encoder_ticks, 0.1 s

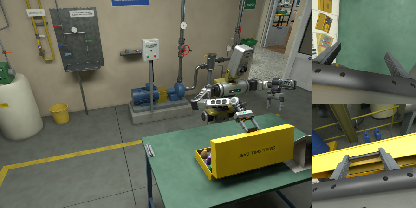R joints 94 50 -73 91 -132 60 47, 659 -267 301, 91 1 -40, 1 -100 0, 70. L joints 101 58 -71 128 -85 96 -20, 381 185 212, 35 -11 -93, -94 -1 -35, 107. Torso joints 365. Base. Camera 1459 -1076 1037, -84 22 -49, 26 96 -2
3116,2614,1216,3089,546,2728,2582,70,3201,2707,1240,3503,1084,3142,1823,107,365,0,0,2048

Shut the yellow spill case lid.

3118,2618,1217,3099,552,2744,2585,65,3201,2707,1240,3504,1084,3142,1824,107,365,0,0,2048
